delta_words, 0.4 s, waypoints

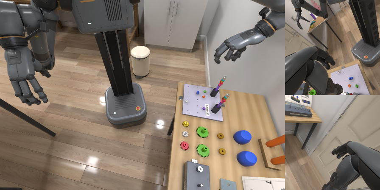R -355 361 300, 0 100 0, 21 0 -98, 96, tips 17 -13 122, 29 106 123, 6 107 125, -18 107 121. L 355 387 466, 1 100 0, 100 -1 7, 54, tips 16 -11 124, 27 -82 125, 6 -82 125, -13 -40 67. Base. Camera 639, -2 81 58, 100 2 0

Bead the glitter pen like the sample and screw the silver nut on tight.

R near 1 L left 26 up 13 away 13 ccw 5 tipleft 1 open 1t500500500i500500500m500500500r500500499 B500500500
